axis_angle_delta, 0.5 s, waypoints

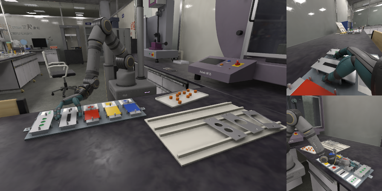R 445 -344 830, 82 -1 -57, 8 -99 13, 68, tips 13 0 105, 18 77 106, 4 84 106. Base. Camera 1055 -261 1112, -87 34 -35, 37 93 -1

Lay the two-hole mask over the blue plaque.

position: 3.4 3.3 2.9; rotation: 0.08 -0.10 0.99 0.2; gripper: 6.7; thumb: 0.0 -0.1 0.0; index: 0.0 0.2 -0.1; middle: 0.0 -0.5 -0.1
base: 0.0 0.0 0.0
